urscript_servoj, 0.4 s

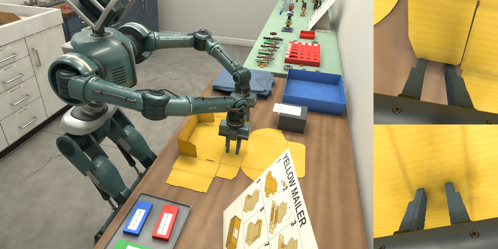R joints 85 3 -99 47 92 -80 -48, 582 -34 15, 0 0 -100, 100 3 0, 27. L joints 90 33 -106 74 89 -70 -51, 577 213 15, 13 2 -99, -99 6 -13, 28. Torso joints 310. Base. Camera 736 -984 746, -29 79 -54, 94 34 0
servoj([1.4779, 0.0545, -1.7231, 0.8227, 1.6109, -1.3952, -0.8312]) # right
rq_move(192) # right
servoj([1.5705, 0.5757, -1.8556, 1.2951, 1.5485, -1.2152, -0.8925]) # left
rq_move(190) # left
set_torso([0.310])
set_base([0.000, 0.000, 0.0000])

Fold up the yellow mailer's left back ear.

servoj([1.4547, 0.0453, -1.7295, 0.7993, 1.6078, -1.3770, -0.8428]) # right
rq_move(191) # right
servoj([1.5586, 0.5312, -1.7785, 1.1654, 1.6974, -1.3132, -0.8724]) # left
set_torso([0.309])
set_base([0.000, 0.000, -0.0004])
